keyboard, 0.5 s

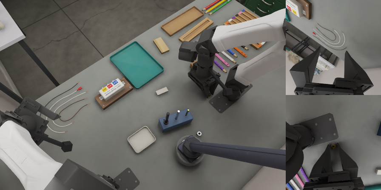R 250 742 363, 12 97 -20, -84 -1 -54, 24. L -317 635 200, -10 86 50, -56 37 -74, 75. Camera 1557, -2 90 44, 100 3 0

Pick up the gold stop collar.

R> f1 x16
